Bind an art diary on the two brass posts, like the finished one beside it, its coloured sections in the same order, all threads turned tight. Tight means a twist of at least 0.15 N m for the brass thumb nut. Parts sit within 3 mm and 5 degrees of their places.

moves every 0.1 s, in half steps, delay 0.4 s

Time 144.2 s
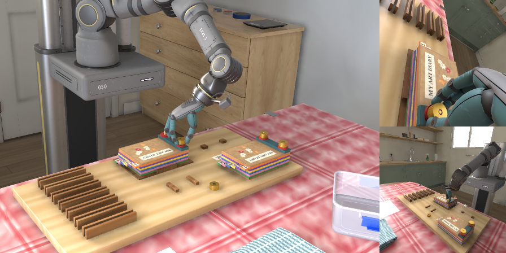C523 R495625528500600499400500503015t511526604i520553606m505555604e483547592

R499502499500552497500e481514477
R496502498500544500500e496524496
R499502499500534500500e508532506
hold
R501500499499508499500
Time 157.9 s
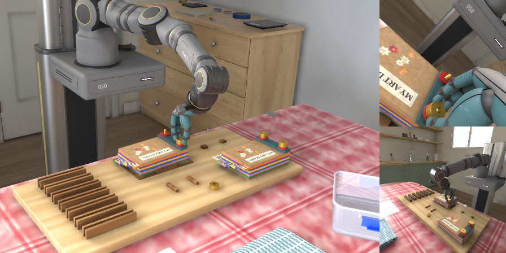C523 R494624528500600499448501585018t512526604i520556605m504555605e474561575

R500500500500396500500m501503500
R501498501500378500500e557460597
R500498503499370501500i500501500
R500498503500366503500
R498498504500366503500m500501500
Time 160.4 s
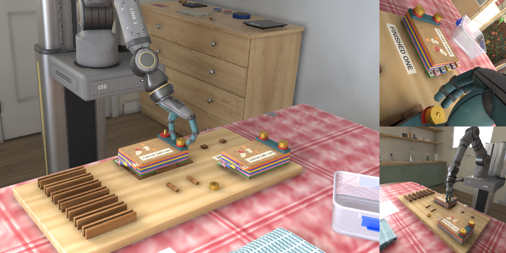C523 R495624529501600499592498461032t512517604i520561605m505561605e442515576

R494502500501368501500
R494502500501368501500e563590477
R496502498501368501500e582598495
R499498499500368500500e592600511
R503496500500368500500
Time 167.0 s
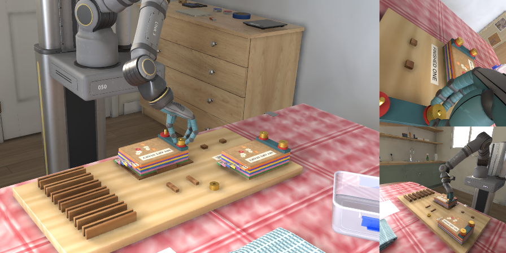C523 R494625529501600500600499507013t508526603i520550605m505554605e471530585

R496500496500534503500
R496500496499528501500t515521492
R499500499500494500500
hold
Rt516521492
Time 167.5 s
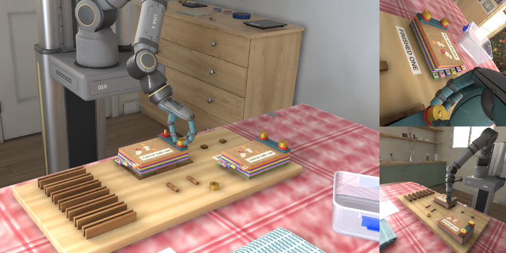C523 R494625530501600501592500461012t505527603i520549605m505554605e472524592

hold
hold
R499500499500486500500
R499500499500472500500t515521491m500487494
R499500499500454500500
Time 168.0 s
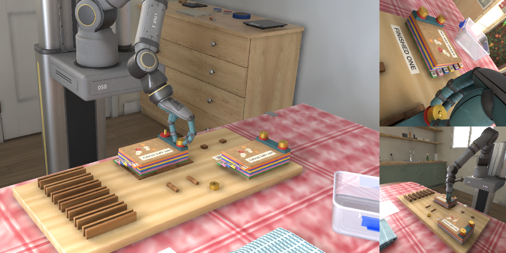C523 R494625530501600501591499459013t507526603i520549605m505553605e472523592

R499500499500442500500
R499500499500432500500
R499500499500424500500t510522491i497489495e502538460
R500500500500414500500
R499500501500404500500t505522492i498488495m500489495
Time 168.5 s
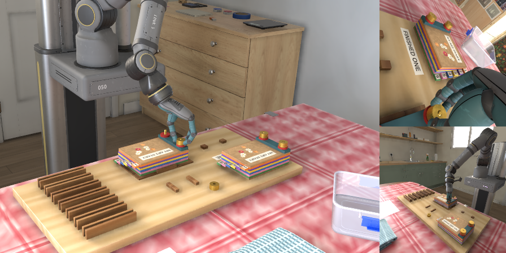C523 R494625529501600501596499472013t511526604i520550605m504553605e471525590

R497498500499392499500
R497498500500380497500t500521492m500492496
R497498500500372497500t497520492i498487495
R497500500500368500500t493519493i498486495
R496500498500366500500t490518493m501495498
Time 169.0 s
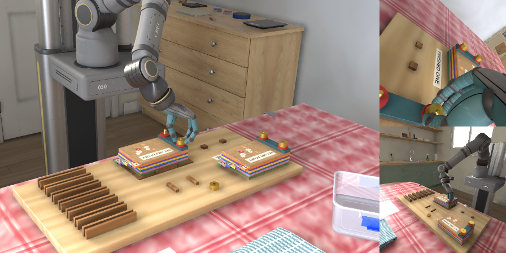C523 R495625529500600501596499529013t520526604i519551605m504550604e471533581

R496498498499366499500t487516494
R496498498499366499500t489518494i498486496m501494498
R496498498497366500500
R496498498497366500500t487516495
R497498497497366500500t487513496i499487496m501494498
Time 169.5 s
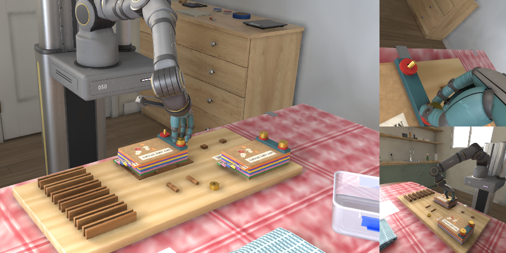C523 R495625529501600501535499594006t528531602i519552605m504546603e470548573

R499500496497366500500t487510497i499489497m501496498
R500502497499364499500t488507498i499492498m501497499e568478600
R501502499499364499500t491506498i498494498m500497499e576486626
R504502502499364499500t494505499i498496499m500496499e570494650
R504500502499364499500t494505499m500497499e556498658
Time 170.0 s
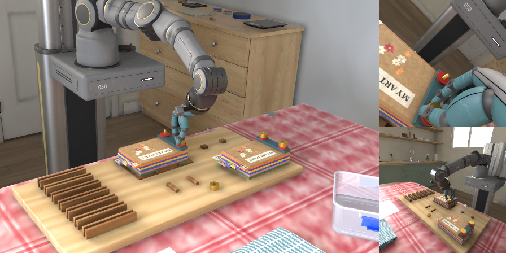C523 R494625529501600501442500581008t526530603i520552606m504548604e474558575

R504500502497372497500t496508498i499494498m500495498e538496647
R503500500497408500500t498511497i499493498m500494498
R501500501497450500500t498511497m500493498
R501500501t498512497i498492498
Rt497510497
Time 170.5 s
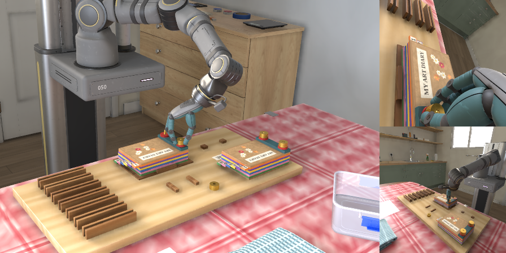C523 R494625529501600502400501497013t521526604i521552606m505551605e488555599

Rt496509498i498493498
Rt495506498i498494498m500495498
R501500501500514497500t494504499i498495498m501496498
R503502500500540497500t493503500m501497499
R503502500500574497500t493503499i499495499
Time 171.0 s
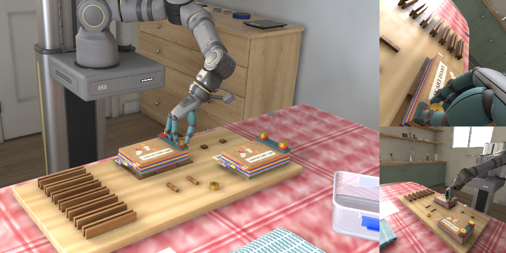C523 R494625529499600501409500458011t522528604i521552606m505551606e490554612

R503502500499606499500t495506498m500495498
R501502501499628499500
R501502501500638500500t498506499
R501502501501642499500t499509497i499495498m499493497
R501502501501642499500t501512497i498494498m499491497
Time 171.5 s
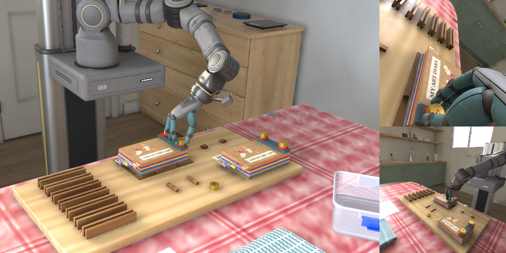C523 R494625529500600501402500482014t518526605i521552606m506552606e490556607

R500500500501644499500t501511497
R501500499501644499500t501514496i498493498m500491497
R501500499501632499500t501515495m500491496
R501500499501612499500t500514496m500492497
R501500499501594499500t500512496
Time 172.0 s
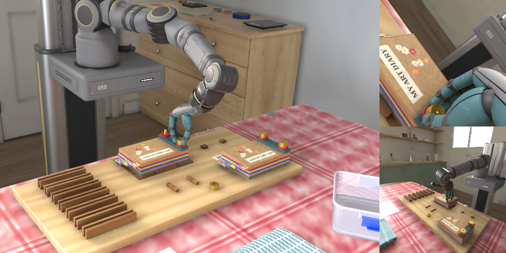C523 R494625529500600500430500572013t519526605i520551606m505552605e479562581

R501500499501582499500m500493497
R501500499500578500500t499511497i499494498
R500500500500576500500t498510497
R499500499501574501500
R499500499501574501500
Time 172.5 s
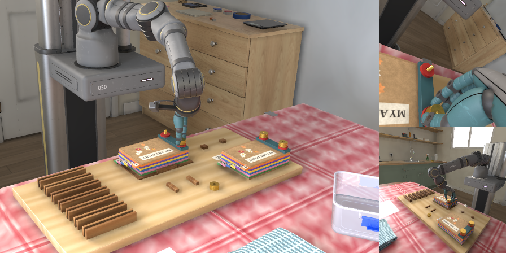C523 R494625529501600501507499600012t520526605i520551606m505551605e474558574

R499500499501574501500t500512496
R499500499500574500500t501514496m500492497
R499500499500574500500i499494498m499491496
R499500499500574500500t503516495i499493498m499490496e514468533
R500500500500574500500
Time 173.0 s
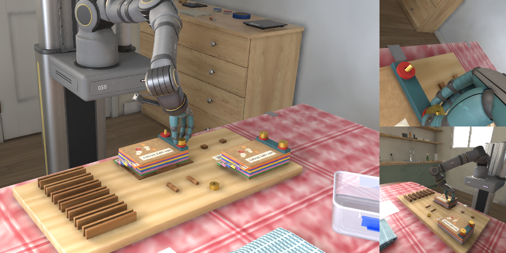C523 R494625529500600501558499581013t518526605i520551606m505552605e475551577

R499500499500574500500t503515495
R499500499501574501500
R499500499501574501500t502514496i498495499m500491497
R500500497501566501500
R500502497500550500500t503513496i499496499
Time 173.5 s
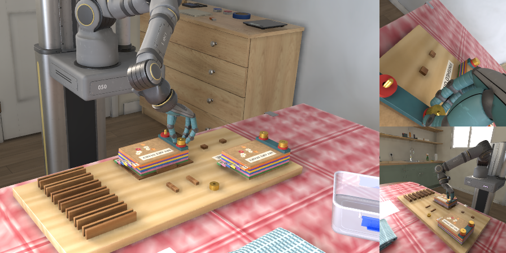C523 R494625529501600501592499540013t517526605i520550606m504552606e478543584

R497502494500536500500t499507498i500499500m500491497
R497502494500528500500t498505499i500501500m500492497
R497500494499526501500t497503499i500501500m500493498e506496519
R497500494499526501500t496503499m500494498
R496500496500532503500t496502499
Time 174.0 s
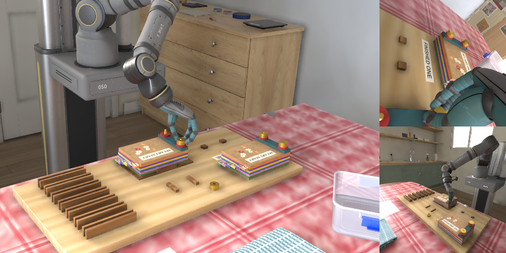C523 R495625530501600501600499494009t519529604i519547605m505553606e479536591

R496502496501548501500m500494498
R497502494501562501500
R497500497500570500500t499505499m499493497e506482551
R496500496499574501500t501509498m499490496
R497500497500574503500t502511497i499498499m499489495
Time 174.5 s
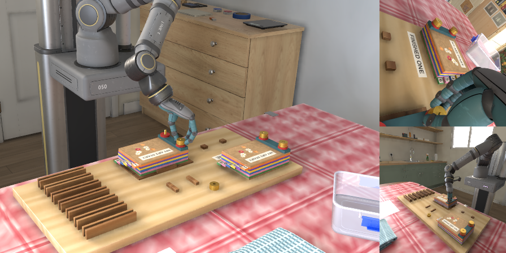C523 R495625530501600501596499473013t517526604i520549606m506554607e480534596

R497502497500574503500t503511497m499490496
R496502496501574501500i500498499e498484540
R494502497501574501500t500507498
R493502498500576503500t500508498
R493502498500566503500t501509497m498488496
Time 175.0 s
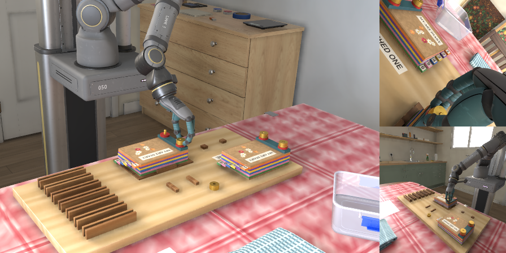C523 R495625530501600501571500430012t517528604i520549605m506554606e481530605

R494502497500550503500i499498500
R492504497500534503500
R492502497499526501500t500505499
R492502497500522500500t499504499
R492502497501522501500t498502499i500501500m499489496
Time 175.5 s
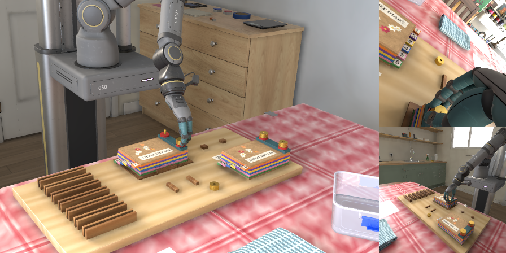C523 R495625530501600501527501404008t518531603i520548605m506556607e478524610

R490502498501522501500t497500500i500502500m499491497
R490502498501524501500t497499500i500503500
R490502498501524501500i500503501
R492502500501524501500t498502499m499490497
R493502501501524501500t499506499i500498500m499488496
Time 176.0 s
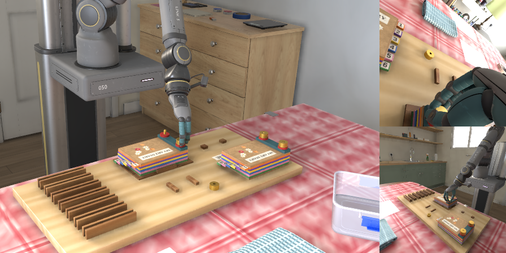C523 R496625529501600500509500400007t518532603i520546605m506556607e471518602

R494502500501524501500t500507498i499497499
R496502501501526501500
R496502501501538501500t498504499m500489496
R496502501501554501500t497503499i500498499m500490496
R494502500501566501500t497502499
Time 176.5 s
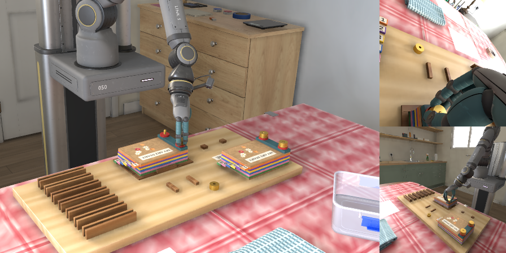C523 R495625529501600500491500400011t519530604i520549606m505556607e468517598

R494502500501572501500i500499500
R496504501503574500500t499505499
R494504503503574500500t502509497i499499500m499487495
R494504503503574500500t503511497m498486495
R494506505501574501500t502508497m498487495
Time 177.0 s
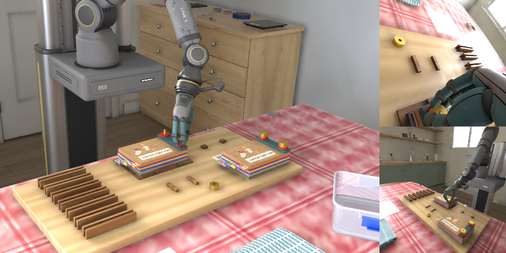C523 R495625529501600500458500409012t517528604i521548605m506556607e469519595

R497506506501562501500t495505498i499496498m499490496
R497504506503546500500i499496499m500490497
R497504506503532500500t494505499
R497504506501526499500t497509498i498496499
R497504506500526500500t498509497
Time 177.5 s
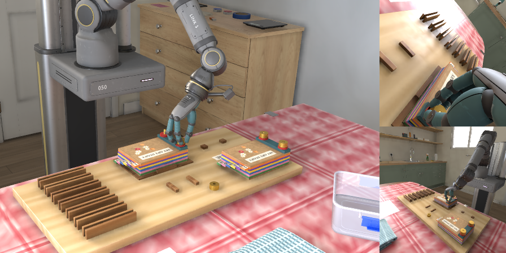C523 R495625529501600500418501443010t519530604i521548605m505556607e473526591

R497504506503526500500t499507498i499498499m499491497
R497504506503538500500t499504498i499499499
R498506507503552500500t499503499m499492497
R498506507503554500500t500503499i499501500
R498506507503544500500t502508498i499501500m499491497
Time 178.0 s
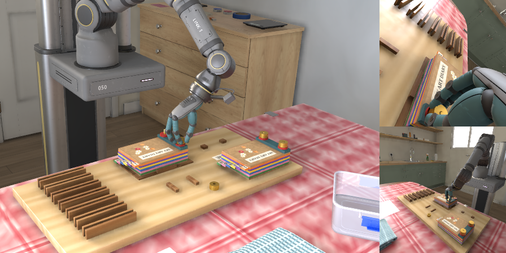C523 R495624528501600500407501464010t515528604i520546605m506556607e475531588

R500506508501532499500t500511497i499498500m499488497
R501506510500526500500t500515495i499497499m499486495
R501506510501526499500
R501508510501526499500t499511496i500500499m499488496
Rt499508497i500502500m499490497
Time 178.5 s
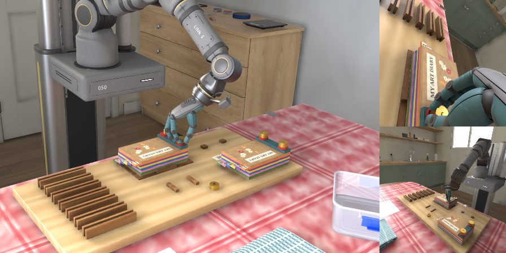C523 R494624528500600501400500495008t515529604i519543603m506555606e475538583

R502506509501510499500t499507498i500503501
R502506509t499507498
hold
Rt500507498m498491498
Ri501504502
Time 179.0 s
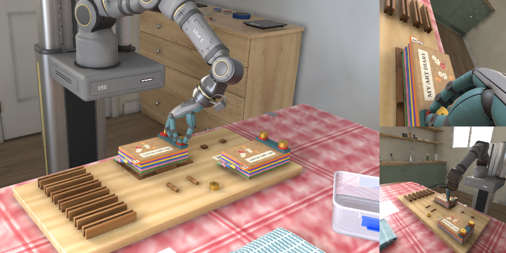C523 R494624528500600500401500512007t514529604i519541602m507555606e475542581

R499498501500500500500
Rt500506498
hold
hold
hold
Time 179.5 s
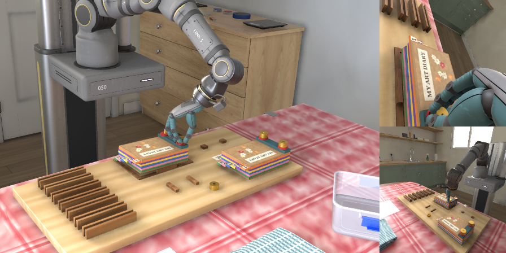C523 R494624528500600500401500513007t514528604i519541603m506555606e475542580

R499498501500500500500
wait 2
Ri500501500
R501500501t500506499m500493497
Rt500503500m500497499
Rt500500499m500501500
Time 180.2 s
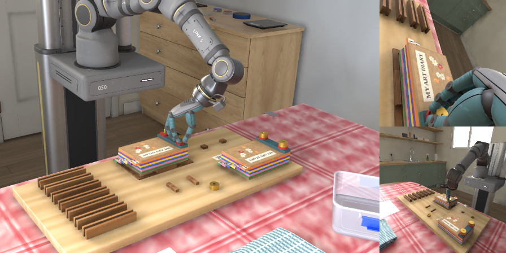C523 R494624528499600500401499514008t514528604i519542604m506554607e475542580

Rt500499499i500501500
Rt500498500i500502501m499502500
Rt500498500i500503500m500502499
Rt500496500i500505500m500504499
Rt499489500i501515500m500507499
Rt499487500i500518500
Rt499491500i500518500
Rt499498500i500507501m500501499
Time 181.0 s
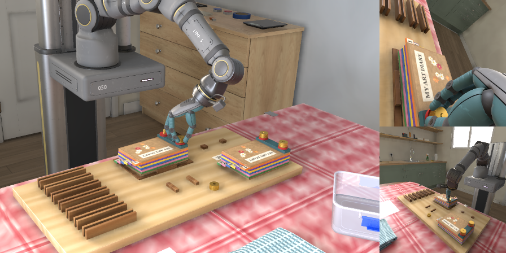C523 R494624528499600501401499514013t514525604i520545604m506557607e475542580

Ri500500501
hold
hold
R503504503500478497500
R504510507502456496500t500501500
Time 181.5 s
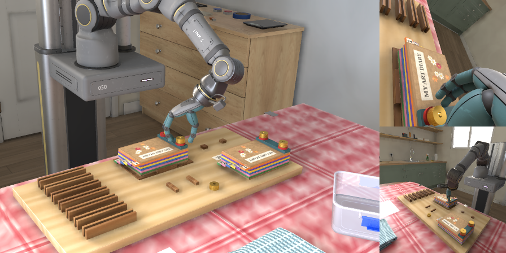C523 R494624528499600501401499513038t513514604i520566604m506563606e475542580

R504508507502440496500
R503504506500440497500
R500500503500458500500
R499500501
hold
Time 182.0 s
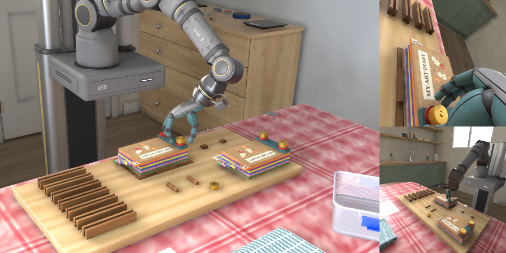C523 R494624528500600501400500503035t512515604i520563605m506563605e475540582

hold
hold
R499498499t500505500i500495500m500495500
R497498497t500510500i500489500m500489500
Rt500511500i500488500m500488500
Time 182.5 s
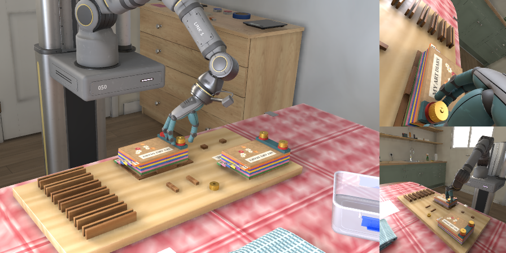C523 R495625529500600501403501476035t513516604i520563605m506563605e475535586

Rt500503500i500497500m500497500
Rt501506499i499498499m499498499
Rt502516494i498494497m499493496
Rt503525490i498488496m499488494
hold
Rt502524490i499488496m500486494
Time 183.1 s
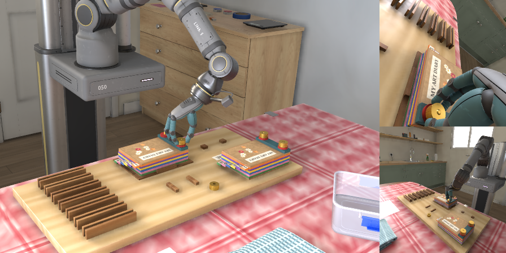C523 R494625529500600501403501476018t513523604i520554605m506555606e475535586

Rt501517494i499491497m500489495
R499498499499504499500t501516495i499492498m500489496
R499498499499512499500
R499500499500522500500t501516494
R499500499501532499500
R500500500501538499500
R500500500501540499500
R500500500500540500500t504520493i498493497m499488495
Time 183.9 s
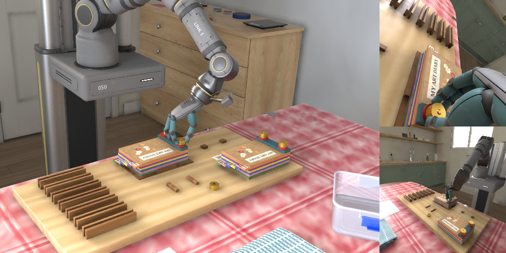C523 R494625529500600501402501478015t513526604i520552605m506555605e475535586

R500500500500540500500t505522491i498492497m498486494
R500500500500542500500t507525490i498490496m498485493
R500498500500542500500t508524490m499485493
R499498501501542499500
R499498501501542499500t510523490
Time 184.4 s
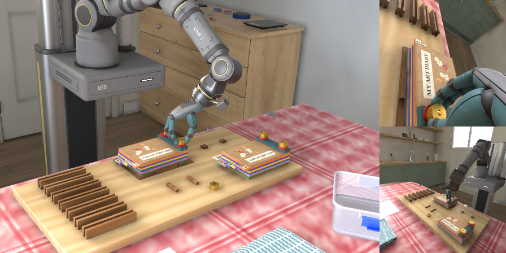C523 R494625529501600501400501504015t510526604i520551605m506555605e475540582

R500498500501536499500
R500498500500528500500
R501500501500520500500t513523490
R499498501500516500500
R499498499500514500500t509523490i497488495m499485493
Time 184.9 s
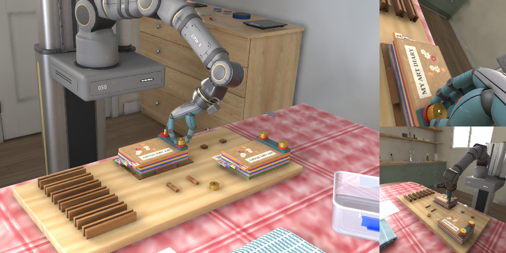C523 R494625529501600501406500533013t507527603i521550604m506555605e474547577

R499498499500514500500
R499498499500520500500
R499498499500528500500
R499500499501536499500
R499500499500540500500
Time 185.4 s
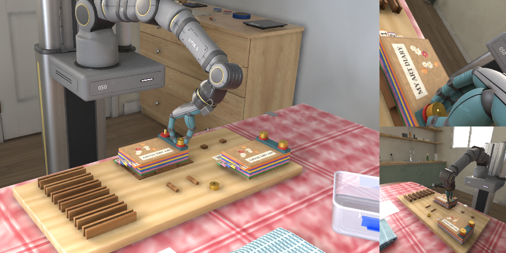C523 R495625529500600501412500548014t512527603i521552605m506554605e473550575

R499500499500540500500
R497500500500542500500e497518494
R497500500500542500500e511524509
R496500498500542500500e522538515
R499498499500532500500e519536518
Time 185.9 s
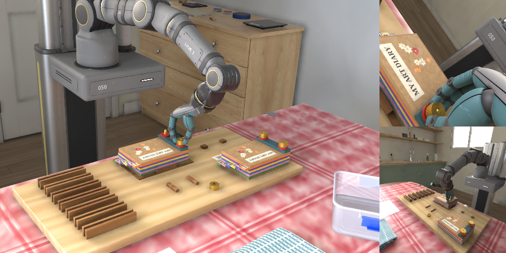C523 R495625529500600501423500564013t514527604i521552605m505554605e471554572

R501498499499518499500
R501498499499508499500
hold
hold
hold
